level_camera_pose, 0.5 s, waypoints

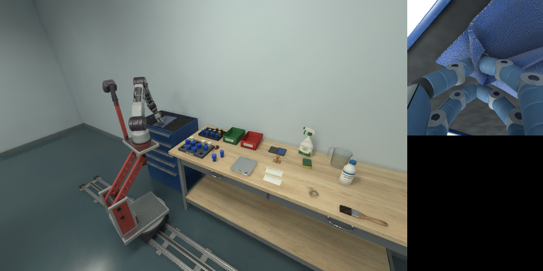R -554 884 1993, 33 94 9, -27 0 96, 2, tips 17 -6 147, 18 11 146, -18 6 147, -18 -3 148. Base. Camera 984, -3 48 88, 100 5 0
R362721748533594509473500596002t500500500i500500500m500500500r500500500 B500500500

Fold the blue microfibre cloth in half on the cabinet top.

R362722748533594509473500596000t502517491i500476488m500473484r500527483
